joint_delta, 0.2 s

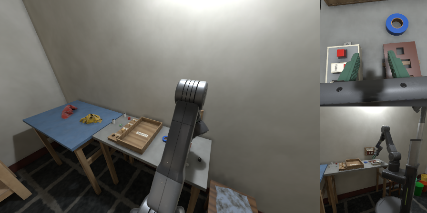R joints 30 44 84 46 62 63, 529 -157 100, 30 56 -77, 88 -48 -1, 51. Torso joints 470. Base. Camera -77 -5 720, 88 -4 -47, -4 -100 0

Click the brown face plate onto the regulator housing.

R511539424475527522529 B500500500
